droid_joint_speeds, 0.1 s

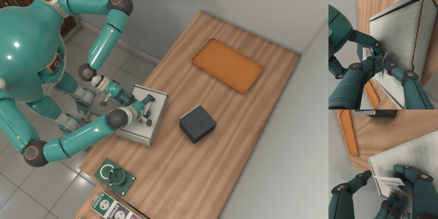R joints 99 51 -55 82 -78 61 -29, 625 -2 912, 15 68 -72, -18 -70 -69, 47, tips 0 -34 146, 12 30 146, -12 31 146. L joints 129 38 -95 114 -133 85 -67, 560 -24 909, 78 -1 -62, -62 -1 -78, 0, tips 0 6 145, 12 -7 147, -12 -7 146. Torso joints 375. Base. Camera 889 -422 1904, -18 39 -90, 92 40 -1

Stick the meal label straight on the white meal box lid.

[0.04, 0.02, 0.02, 0.03, 0.01, 0.03, 0.04, 0.51, 0.000, 0.000, 0.000, 0.000, 0.016, 0.003, 0.000, 0.016, 0.002, 0.07, 0.02, 0.05, 0.04, 0.08, 0.05, -0.02, 1.00, 0.000, 0.000, 0.000, 0.000, 0.000, 0.000, 0.000, 0.000, 0.000, 0.000, 0.000, 0.000, 0.00]
